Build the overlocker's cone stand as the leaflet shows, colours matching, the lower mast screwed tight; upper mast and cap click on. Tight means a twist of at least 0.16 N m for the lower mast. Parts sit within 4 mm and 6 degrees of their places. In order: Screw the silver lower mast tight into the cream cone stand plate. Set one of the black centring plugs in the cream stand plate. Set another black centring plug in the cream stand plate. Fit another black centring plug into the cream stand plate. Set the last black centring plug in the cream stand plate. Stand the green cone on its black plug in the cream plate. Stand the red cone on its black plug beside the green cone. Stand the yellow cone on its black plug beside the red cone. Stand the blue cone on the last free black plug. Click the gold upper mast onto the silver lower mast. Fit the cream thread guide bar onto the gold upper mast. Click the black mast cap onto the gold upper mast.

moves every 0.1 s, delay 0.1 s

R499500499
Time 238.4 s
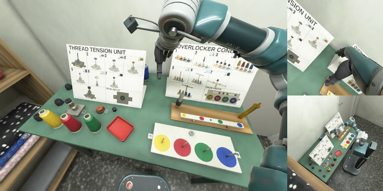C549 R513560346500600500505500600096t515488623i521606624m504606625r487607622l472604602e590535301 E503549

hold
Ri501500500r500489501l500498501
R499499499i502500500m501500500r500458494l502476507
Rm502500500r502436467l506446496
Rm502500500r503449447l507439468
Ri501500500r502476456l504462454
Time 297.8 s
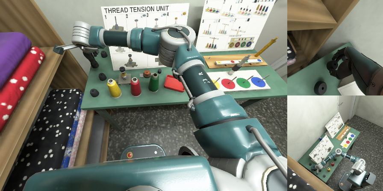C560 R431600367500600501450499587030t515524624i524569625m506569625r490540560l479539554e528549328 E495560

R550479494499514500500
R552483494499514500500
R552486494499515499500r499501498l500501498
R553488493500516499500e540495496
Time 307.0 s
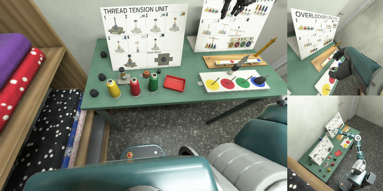C560 R581551386510599492589495546046t515516625i524577626m506577626r490540566l479539560e589524306 E495560

R448493518499483498500
R447494517499483498500
R447493516499483498500
R446493514500483498500
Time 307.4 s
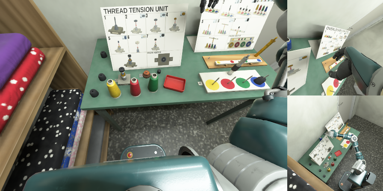C560 R559548395515599493574494567046t515516625i524577626m506577626r490540566l479539560e576521313 E495560

R446493512500483498500
R446493510500482498500
R446493508500482498500
R446493507500483498500
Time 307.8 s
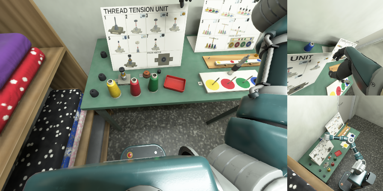C560 R536546400520598496553492584046t515516625i524577626m506577626r490540566l479539560e564519318 E495560

R445493505500483498500
R444494503500483498500
R444494502500483498500
R445493501501483498500
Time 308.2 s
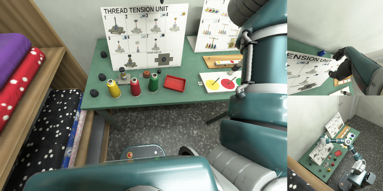C560 R513543403524597501530492595046t515516625i524577626m506577626r490540566l479539560e550517321 E495560

R445493499501484498500
R445493497501484498500
R444494496501484498500
R445496496501484498500
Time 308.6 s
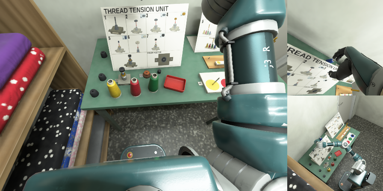C560 R489540403526596508505490599046t515516625i524577626m506577626r490540566l479539560e535516321 E495560

R445499496502484498500
R445503495502485498500
R445507495501486499500
R446512495501486499500
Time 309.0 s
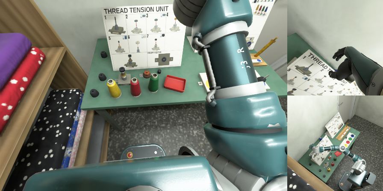C560 R466541402526595515482489598046t515516625i524577626m506577626r490540566l479539560e519518319 E495560

R449518496502486499500
R453525496502486499500
R457531496502487499500
R463539496502488499500
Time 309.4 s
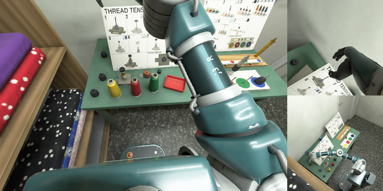C560 R444550401524594522462488592046t515516625i524577626m506577626r490540566l479539560e506525317 E495560

R470544497502488499500
R478549497502489499500
R485552497502490499500e504531510
R491553497501491500500
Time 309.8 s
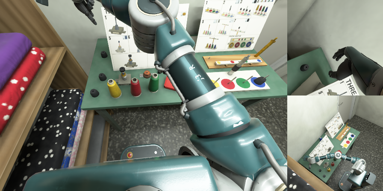C560 R432570400522593529447487584046t515516625i524577626m506577626r490540566l479539560e504537320 E495560

R495553498501492500500
R499553499501495500500
R500551498
R501541498
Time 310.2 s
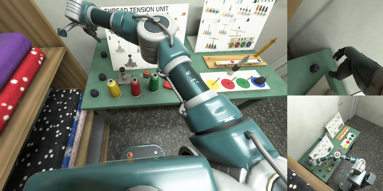C560 R430593400520593532439486578046t515516625i524577626m506577626r490540566l479539560e507548323 E495560

R501529498
R501515499
R500505499
hold
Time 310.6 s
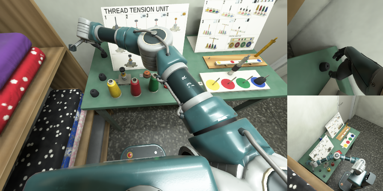C560 R430604400519593532439486578046t515516625i524577626m506577626r490540566l479539560e507552323 E495560

hold
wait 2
R501499499
R502499498
hold
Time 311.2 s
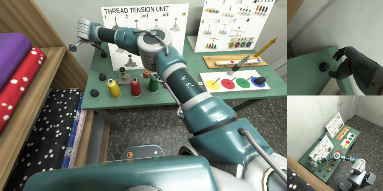C560 R430604400519593532439486578046t515516625i524577626m506577626r490540566l479539560e508552323 E495560

hold
hold
R500509499
R500519499499501500500t500501500i500498500m500499500e495523497
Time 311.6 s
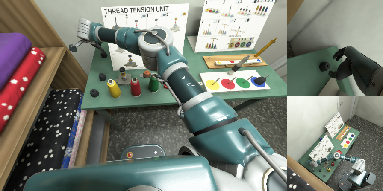C560 R430605400519593532439486578046t515516625i524577626m506577626r490540566l479539560e507553323 E495560

R500522499e497526496
R501520499t500503500i500496500m500496500
R500511498t500506500i500494500m500494500
R500504498i500494500m500494500
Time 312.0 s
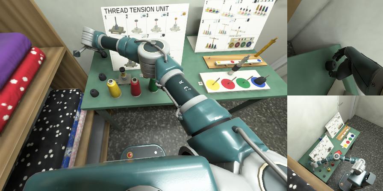C560 R430613400520593531440487579039t515519625i524573626m506574626r490540566l479539560e506560322 E495560

R500502498t500505500i500493500m500494500
R500502499t500505500i500493500m500494500
R501501499t500500499i500496500m500497500
Rt500505499i500498499m500498499l500500499
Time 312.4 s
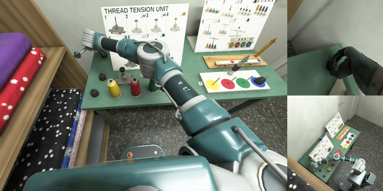C560 R430613400520593531440487579031t515522625i524567626m506568626r490540566l479539560e506561322 E495560

R501501499t501510498i499496498m500497498r500500497l500500498
Rt501514497i499495498m500496498l501500497
Rr500500497
R500498499i499494499m500495499r500500497l501501497
R500494499r500500497e498495499
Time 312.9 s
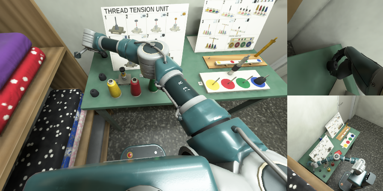C560 R430614400520593531440487579029t515524624i524567625m506569625r490540563l479539557e506561322 E495560

R500489498m500494498r500500497l500500498e499489499
R500484498r500500497l500500498e499485499
R501481498e499483500
R501477499t502512498r500501497l500501498e499481500
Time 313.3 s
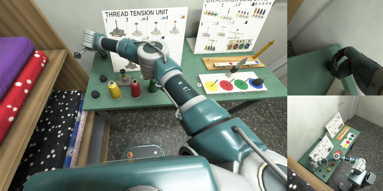C560 R430614399520593531440487579029t515524624i524568626m506568625r490540559l479539554e506559322 E495560

R501475499e499480500
R500478499e498481499
R500480499r499501499l500501499e498483499
R500483499e498486499
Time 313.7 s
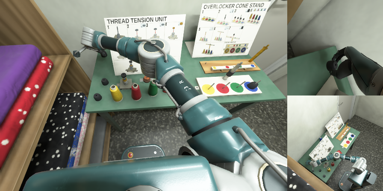C560 R430612400520593531440487579029t515524624i524567626m506568625r490541557l479540552e507559322 E495560

R501485499e499487499
R501483499r500502499l500501499e499484499
R500483498e498484499
R500484498e498485499
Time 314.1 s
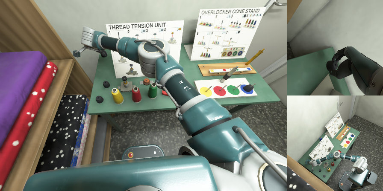C560 R430612400520593531440487579029t515524624i524567626m506568625r490542556l478542551e507558322 E495560

R500484498e498485499
R500483499e498485498
R501480499e498482499
R501478499e499480499
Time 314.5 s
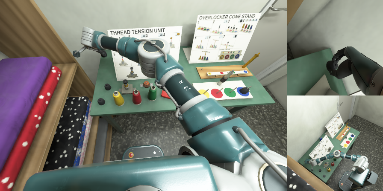C560 R430612399520593531440487579029t515524624i524567626m506568625r490543556l478542551e507559322 E495560

R501478499e499481499
R500480498e498482499
R500483498e498484499
R500484498e498485499
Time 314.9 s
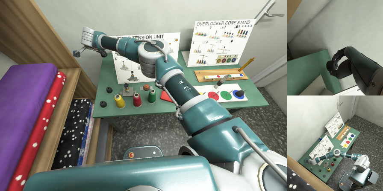C560 R430612399520593531440487579029t515524624i524567626m506568625r490543556l478542551e507559322 E495560

R500482499e498485499
R501485499e498487499
R501484498e499486499
R501482498e498483499
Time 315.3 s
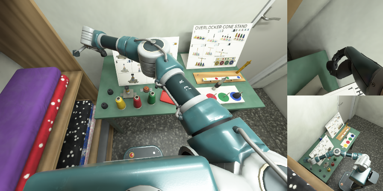C560 R430612399520593531440487579029t515524624i524567626m506568625r490543556l478542551e507559322 E495560

R500478499e498479498
R500480499e498480498
R500480498e498482499
R500481498e498484499
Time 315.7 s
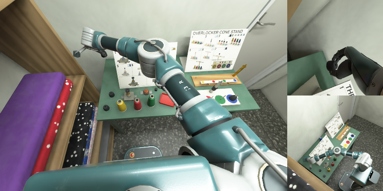C560 R430612400520593531440487579029t515524624i524567626m506568625r490543556l478542551e507559322 E495560

R501483499e498486499
R501483499e498485499
R501482498e499484499
R500479498e498481499
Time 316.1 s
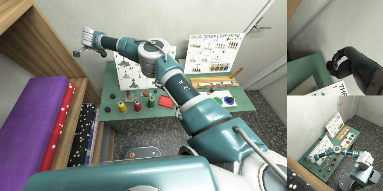C560 R430612399520593531440487579029t515524624i524567626m506568625r490543556l478542551e507559322 E495560

R500482498t500512497e497483498
R500484498e497485498
R501486498e498485498
R501490499e498489498
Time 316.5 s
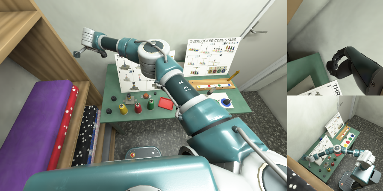C560 R430613399520593531440487579029t515524624i524567626m506568625r490543556l478542551e507560322 E495560

R501495499
hold
hold
hold
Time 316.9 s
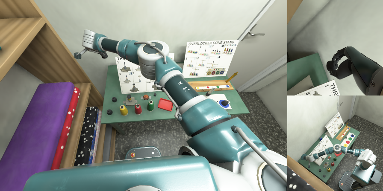C560 R430614399520593531440487579029t515524624i524567626m506568625r490543556l478542551e506561322 E495560

hold
R514500494500502500500
R529501490500504500500
R543503488500506500500e549501513
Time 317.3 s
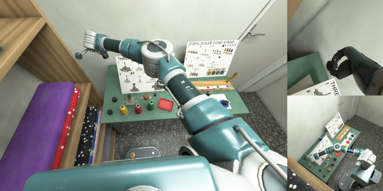C560 R436614398521593530442487580029t515524624i524567626m506568625r490543556l478542551e515560325 E495560

R550504486500507500500e552502511
R553504484500508500500e551503508
R552504484500509500500
R552505483499510499500
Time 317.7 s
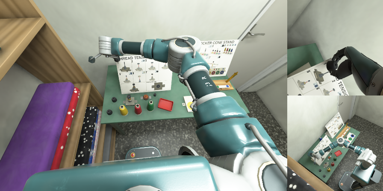C560 R457616392523593529452485586029t515524624i524567626m506568625r490543556l478542551e536561328 E495560

R552505484499511499500
R552504484499511499500
R552504484499511500500
R552504484500512500500
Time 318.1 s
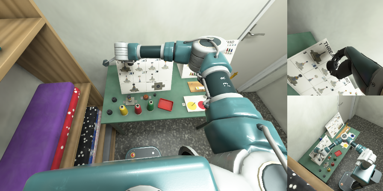C560 R480618385527593524466486593029t515524624i524567626m506568625r490543556l478542551e555561327 E495560

R552505484500512499500
R551505484499512499500
R551505484499513499500
R551504485500513499500
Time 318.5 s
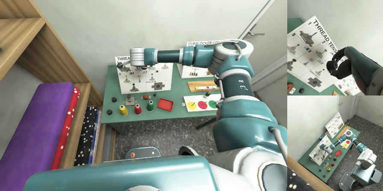C560 R503621379531593518483486598029t515524624i524567626m506568625r490543556l478542551e571561322 E495560

R551504485500513499500
R551504484499513500500t502512497
R551505484499513500500
R551504485500513499500
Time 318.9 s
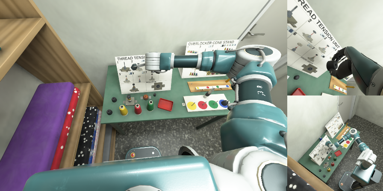C560 R525623373534593512502487599029t515524624i524567626m506568625r490543556l478542551e585561315 E495560

R551504485500514499500
R551504485500514500500
R551505485500513500500
R551505485500513499500
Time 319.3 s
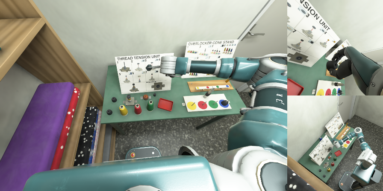C560 R548625367535593505522486597029t515524624i524567626m506568625r490543556l478542551e598561304 E495560

R550506484499513499500
R550507485499513499500
R550507485500513500500
R551508485500512500500
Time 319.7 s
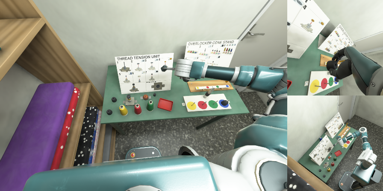C560 R570628361536593498540487591029t515524624i524567626m506568625r490543556l478542551e608560292 E495560

R551509485500512499500
R550510485500512499500
R549511485500512500500
R549512485500511500500
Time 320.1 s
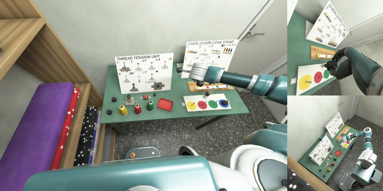C560 R592633355535593491556487582029t515524624i524567626m506568625r490543556l478542551e615560281 E495560

R549514485500511499500
R549517485500510499500
R547519486501510500500
R546522486501510500500
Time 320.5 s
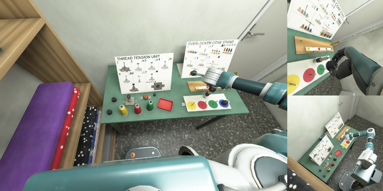C560 R614641349533593486568487572029t516524624i524567626m506568625r490543556l478542551e618560273 E495560

R543526487500509499500
R537532488500508499500
R530536490501507500500
R519534493501505500500
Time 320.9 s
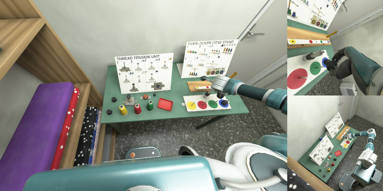C560 R631655344531593482577487563029t516524624i524567626m506568625r490543556l478542551e617563272 E495560

R508527496500503500500
R501514498
R499504499
R499499499501500499500
